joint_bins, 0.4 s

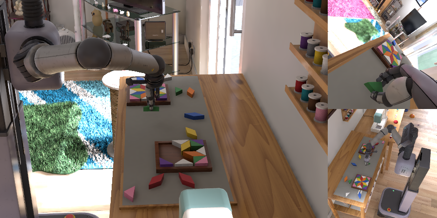R joints 118 43 50 110 -49 -40 -51, 430 -42 74, 1 -7 -100, -1 100 -7, 19, tips 12 23 105, 20 55 105, 5 55 106, -8 35 50. Torso joints 716. Base. Camera 407 -1634 839, 4 90 -44, 100 -5 -1

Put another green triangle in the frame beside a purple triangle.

155 163 98 124 109 115 150 14 128 128 128 128 128 128 128 128 128 128 128 128 128 128 128 128
